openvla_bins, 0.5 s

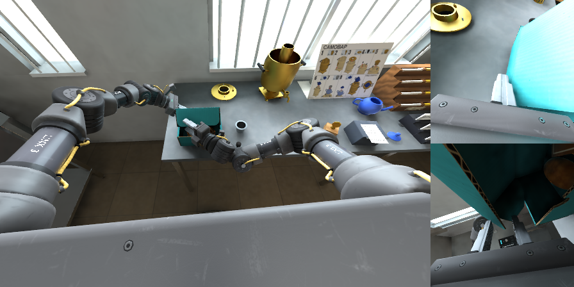R -124 -79 633, -74 -53 42, 0 62 78, 38. L -146 -173 783, 77 25 59, 13 84 -53, 0. Base. Camera 1429, 0 -54 -84

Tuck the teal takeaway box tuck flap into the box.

128 130 123 56 131 124 88 128 128 128 128 128 128 1 128 128 128
